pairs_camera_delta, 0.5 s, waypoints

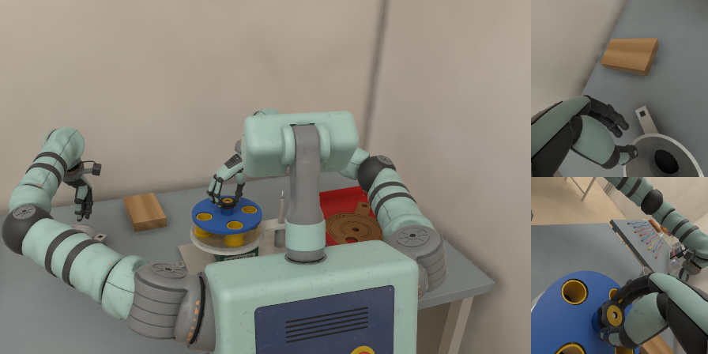R -91 57 1301, -5 89 46, -89 17 -43, 33, tips 12 17 105, 21 62 105, 6 63 105. L -451 94 1321, -4 99 9, 2 9 -100, 22, tips 13 -23 104, 20 -57 105, 5 -56 105. Base. Camera 812, 5 -89 -45

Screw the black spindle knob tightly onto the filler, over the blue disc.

R: position x=+0 y=-1 z=+0 rotation rx=-1.6 ry=+27.9 rz=+13.9 grip=-15 thumb thumb_x=+7 thumb_y=+30 thumb_z=-12 index index_x=-3 index_y=-15 index_z=-4 middle middle_x=-1 middle_y=-16 middle_z=-6 | L: position x=+1 y=+0 z=+0 grip=-1 thumb thumb_x=+0 thumb_y=+0 thumb_z=+1 index index_x=+0 index_y=+0 index_z=+0 middle middle_x=+0 middle_y=-1 middle_z=+0 | base forward=+0 left=+1 turn_left=+0.0
